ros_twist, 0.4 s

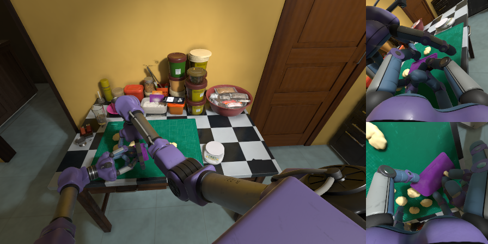R 715 -199 90, 0 0 -100, 24 97 0, 55, tips 0 -38 169, 127 0 171, 0 37 168, -128 0 169. L 660 -165 98, 0 -98 -18, -99 -3 14, 0, tips 0 8 178, 35 0 179, 0 -11 179, 26 0 114. Camera 90 -48 779, 63 -43 -65, -57 -82 0

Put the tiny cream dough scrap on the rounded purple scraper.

right_twist: {linear: {x: 0.000, y: 0.000, z: 0.000}, angular: {x: 0.00, y: 0.00, z: 0.00}}
right_gripper: {position: 0.040}
right_thumb: {thumb_x: 0.000, thumb_y: 0.000, thumb_z: 0.000}
right_index: {index_x: 0.000, index_y: 0.000, index_z: 0.000}
right_middle: {middle_x: 0.000, middle_y: 0.000, middle_z: 0.000}
right_ring: {ring_x: 0.000, ring_y: 0.000, ring_z: 0.000}
left_twist: {linear: {x: 0.000, y: 0.000, z: 0.000}, angular: {x: 0.00, y: 0.00, z: 0.00}}
left_gripper: {position: 0.013}
left_thumb: {thumb_x: 0.000, thumb_y: 0.018, thumb_z: 0.004}
left_index: {index_x: 0.000, index_y: 0.000, index_z: 0.000}
left_middle: {middle_x: 0.000, middle_y: -0.013, middle_z: 0.005}
left_ring: {ring_x: 0.000, ring_y: 0.000, ring_z: 0.000}
